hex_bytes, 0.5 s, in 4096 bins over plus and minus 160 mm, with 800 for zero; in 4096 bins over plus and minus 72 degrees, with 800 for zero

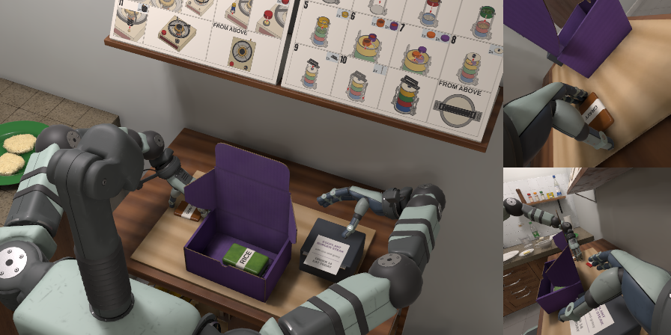R 167 1091 987, -80 49 -34, -39 1 92, 81, tips 13 -15 101, 18 94 102, 3 94 103, -11 94 100. L -161 1266 1170, 1 100 0, -93 1 38, 81, tips 12 10 103, 18 -88 105, 4 -89 105, -11 -90 102. Base. Camera 1286, 0 69 72, 100 1 0

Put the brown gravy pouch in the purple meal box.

7FC8047FF8008008000008008008008008008008008008008008008007FD8037D880280580336E80073B8128028898028018927FF80087F801800800800
